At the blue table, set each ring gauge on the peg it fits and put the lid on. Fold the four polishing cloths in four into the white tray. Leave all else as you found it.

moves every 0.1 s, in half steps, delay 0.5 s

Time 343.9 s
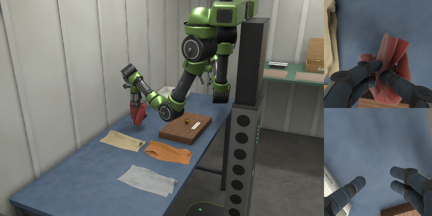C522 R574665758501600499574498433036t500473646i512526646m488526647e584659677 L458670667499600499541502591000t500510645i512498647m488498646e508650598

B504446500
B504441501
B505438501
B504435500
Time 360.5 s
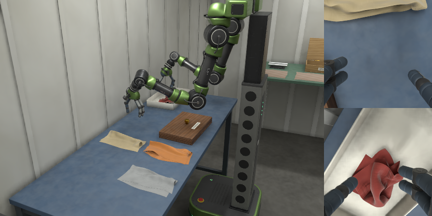C522 R504684798501600501595498531060t500461646i512538646m488538647e593656767 L454678658501600499421502562089t500554646i512448647m488448647e546657653

R504510496500480500500t500505500i500495500m500495500
R504510496498480500500t500505500i500495500m500495500
R504510496500480500500t500505500i500495500m500495500
R502510496500480500500t500505500i500495500m500495500
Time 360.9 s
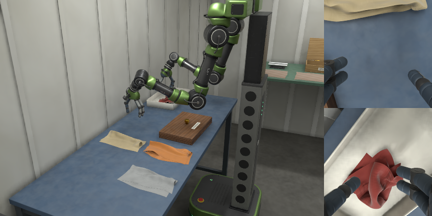C522 R504685797502600501591498542051t500466645i512534646m488534647e593656767 L454678658501600499421502562089t500554646i512448647m488448647e546657653

R502510496500480500500t500505500i500495500m500495500
R502510496500478500500t500505500i500496500m500495500
R502510498500478500500t500505500i500496500m500495500
R502510498500480500500t500505500i500496500m500495500
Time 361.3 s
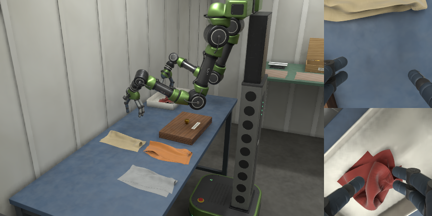C522 R505687797502600501585498553039t500472645i512528646m488528647e592656768 L454678658501600499421502562089t500554646i512448647m488448647e546657653

R504510496498480500500t500505500i500496500m500495500
R502510496500480502500t500505500i500492500m500495500
R504510496500478500500t500505500i500496500m500495500
R502510496500478500500t500505500i500496500m500495500
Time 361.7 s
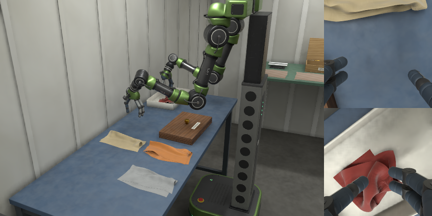C522 R504689796501600501577498563028t500478645i512523646m488522647e592656768 L454678658501600499421502562089t500554646i512448647m488448647e546657653

R502510496500480500500t500505500i500495500m500495500
R502512496500480500500t500505500m500495500
R504514498500484500500t500505500i500495500m500495500
R504516498500488500500t500505500i500495500m500495500
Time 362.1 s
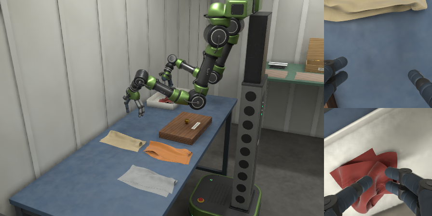C522 R505691796501600501569498572016t500484645i512517646m488517647e591655769 L454678658501600499421502562089t500554646i512448647m488448647e546657653

R504520498t500504500i500495500m500495500
R502524500i500495500m500495500
R502526500t500504500i500495500m500494500
R504526500t500505500i500495500m500494500
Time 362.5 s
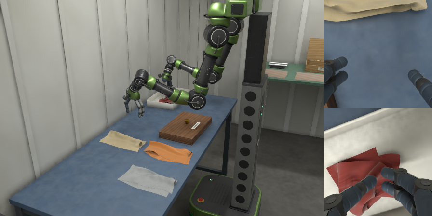C522 R505693795501600501560498580005t500490645i512512646m488511647e590655769 L454678658501600499421502562089t500554646i512448647m488448647e546657653

R508522498i500495500
R512518498t500503499i500498499m500496498
R520510495t500509496i500493497m500491496
R526506495t500517491i500487494m500486493
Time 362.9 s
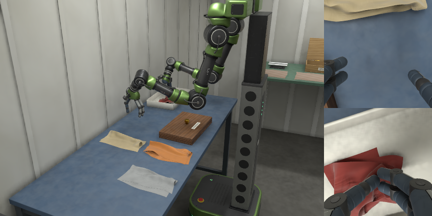C522 R505697795501600501556498583000t500494645i512507647m488506647e590655769 L454678658501600499421502562089t500554646i512448647m488448647e546657653

R530502493t500523486i500482491m500480490
R534500493m500481490
R534498493
R534498493
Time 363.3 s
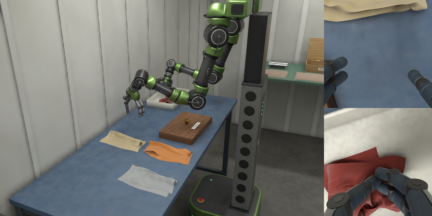C522 R506701794501600501557498582000t500496647i512505647m488504648e591655768 L454678658501600499421502562089t500554646i512448647m488448647e546657653

hold
R512500498
hold
hold
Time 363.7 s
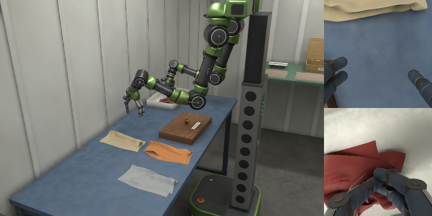C522 R511702793501600501557498582000t500499645i512502646m488501647e595657767 L454678658501600499421502562089t500554646i512448647m488448647e546657653

hold
R492498490500496500500
R481498483500494500500
R473498477500492500500
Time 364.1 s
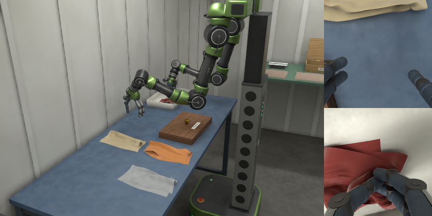C522 R514702792501600501557498582000t500499644i512502646m488501647e599657765 L454678658501600499421502562089t500554646i512448647m488448647e546657653

R471500475500492500500
R471500475500492500500
R471498475500492502500
R473498475500492500500
R473498475500490500500
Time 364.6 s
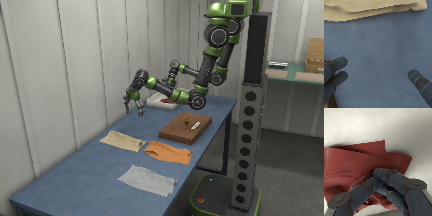C522 R512702791501600501555498584000t500499644i512502646m488501647e597657765 L454678658501600499421502562089t500554646i512448647m488448647e546657653

R471498477500490500500
R473500477498492502500
R481498485
R492498492500498500500
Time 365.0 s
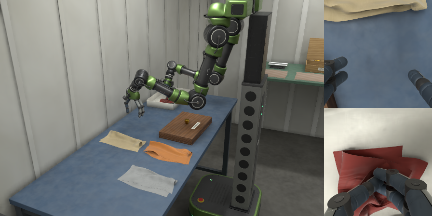C522 R507702787501600502551498586000t500499644i512502646m488501647e594656766 L454678658501600499421502562089t500554646i512448647m488448647e546657653

hold
hold
hold
hold
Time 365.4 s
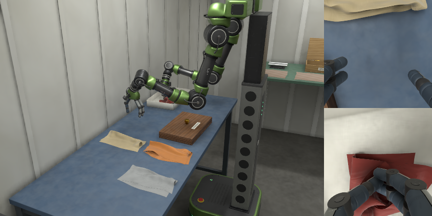C522 R501702783501600501546498589000t500499644i512502646m488501647e589655766 L454678658501600499421502562089t500554646i512448647m488448647e546657653

hold
hold
hold
hold
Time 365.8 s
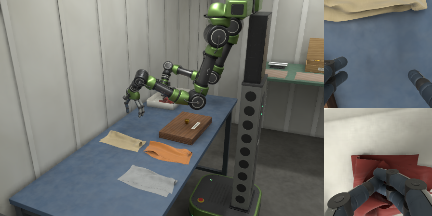C522 R501702782501600502545498589000t500499644i512502646m488501647e588655766 L454678658501600499421502562089t500554646i512448647m488448647e546657653

R504482502
R504466504
R504450506
R504448508
R506444512498510500500
R507444516498522500500
R509442520500532500500t500496501i500502500m500503500
R511440524500536500500t500495501
R511438526500538500500m500503500
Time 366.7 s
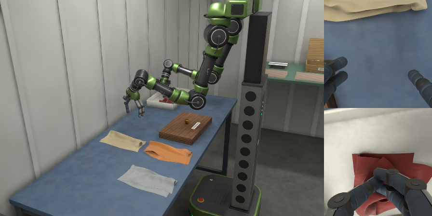C522 R501697783501600502545498589000t500499644i512502646m488501647e588655766 L454678658501600499421502562089t500554646i512448647m488448647e546657653

R511442526500536500500t500498500i500501500
R507460518500526500500t500500499i500499500m500500499
Rt500501499m500499499
R502494502
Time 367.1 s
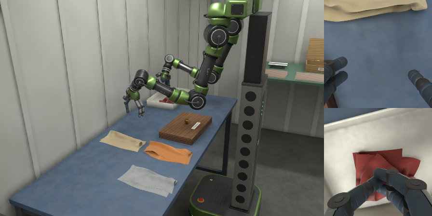C522 R502688785501600501554499584000t500498645i512503646m488502647e588654767 L454678658501600499421502562089t500554646i512448647m488448647e546657653

R502498500t500502499i500498499m500498499
hold
hold
L493504476500498500500
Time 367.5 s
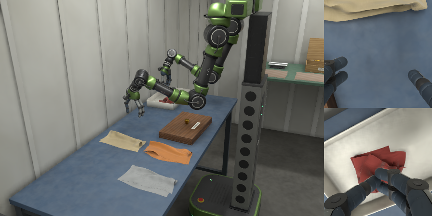C522 R503678789501600501571499571000t500495645i512504646m488504647e588654768 L454678658501600499421502562089t500554646i512448647m488448647e546657653

L482510455500494500500
L476514435500492500500
L474514431502490502500
L474514431500492502500
L474514431500492500500
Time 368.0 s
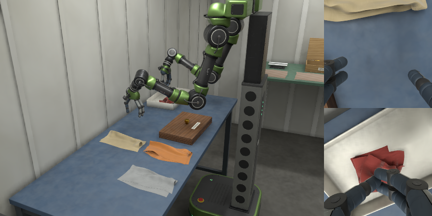C522 R503677789501600501572499570000t500496644i512503646m488504646e588654768 L454678658501600499421502562089t500554646i512448647m488448647e546657653

L474514433500492500500
L474512433500490500500
L476514433500490502500
Ri500499500 L476514431498490502500
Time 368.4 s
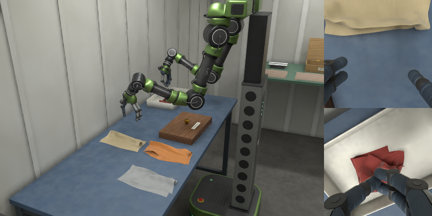C522 R503678789501600501572499570000t500496644i512503646m488504646e588654768 L449681648501600499418501558089t500554646i512448647m488448647e543656651

L476514431500492500500
L476512435498492500500
Ri500499499 L484508455
hold
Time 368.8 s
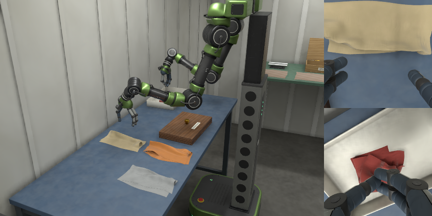C522 R503678789501600501572499570000t500496644i512503646m488504646e588654768 L444683636501600500416501554089t500554646i512448647m488448647e539654647

hold
hold
L502496502
hold
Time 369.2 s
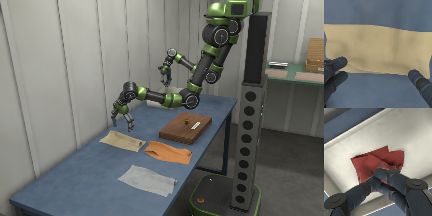C522 R503677789501600501572498570000t500496644i512504646m488504646e588654768 L439686624502600500413502549089t500554646i512448647m488448647e534652643

hold
hold
L502496502
hold
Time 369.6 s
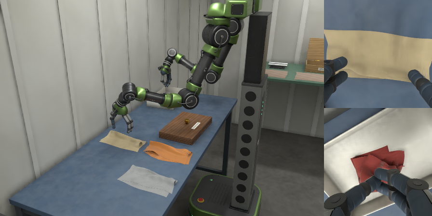C522 R503678789501600501572498570000t500496644i512504646m488504646e588654768 L439686622501600499413502549089t500554646i512448647m488448647e533651642

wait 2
L506510512
L509524522
L513536530500498500500
L513540532
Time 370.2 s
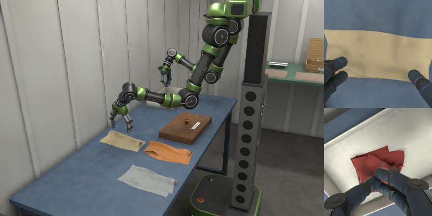C522 R503677789501600501572498570000t500496644i512504646m488504646e588654768 L439686623501600499413502549089t500554646i512448647m488448647e533651642

L513540530
L511538528
L511536522
L509532516
L506530510
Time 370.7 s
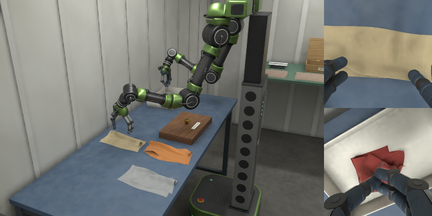C522 R503677789501600501572498570000t500496644i512504646m488504646e588654768 L439689625501600499413502548089t500554646i512448647m488448647e535652643

L504528506
L502524502
L502520500
L502516500
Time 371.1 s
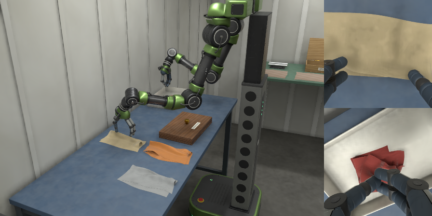C522 R503677789501600501572498570000t500496644i512504646m488504646e588654768 L441697630502600499412502548089t500554646i512448647m488448647e538654646

L502514500
L502512500
L502510500
hold
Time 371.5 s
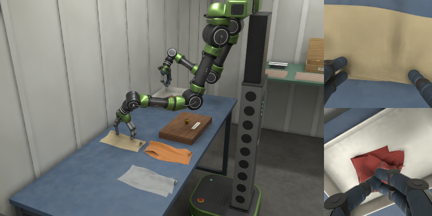C522 R503678789501600501572498570000t500496644i512504646m488504646e588654768 L442702631502600499412502548089t500554646i512448647m488448647e539654646

hold
hold
hold
hold
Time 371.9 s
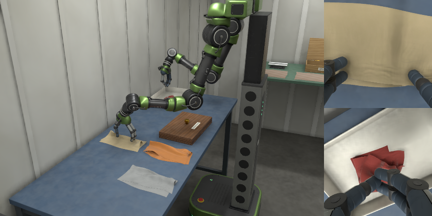C522 R503677789501600501572498570000t500496644i512504646m488504646e588654768 L441705631501600499412502548089t500554646i512448647m488448647e539654646

Lt500497500i500504500m500504500
Lt500496500i500505500
Lt500496500m500505500
Lt500496500i500505500m500505500
Lt500496500i500505500m500505500
Lt500496500i500505500m500505500
Lt500495500i500505500m500505500
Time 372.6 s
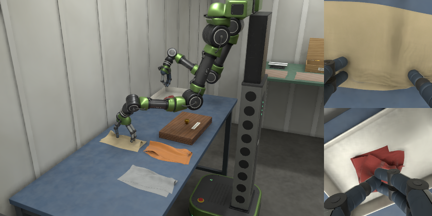C522 R503678789501600501572498570000t500496644i512504646m488504646e588654768 L441706631501600499412502548086t500553646i512449647m488449647e540654646

Lt500495500i500505500m500505500
Lt500495500i500505500m500505500
Lt500495500i500505500m500505500
Lt500495500i500505500m500505500
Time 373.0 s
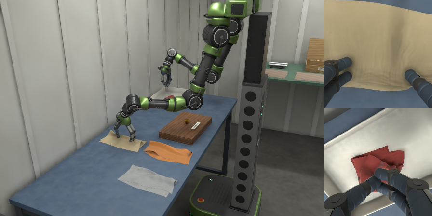C522 R503678789501600501572498570000t500496644i512504646m488504646e588654768 L441706631501600499412502548076t500548646i512455647m488455647e540654646

Lt500495500i500505500m500505500
Lt500495500i500505500m500505500
Lt500495500i500505500m500505500
Lt500495500i500505500m500505500
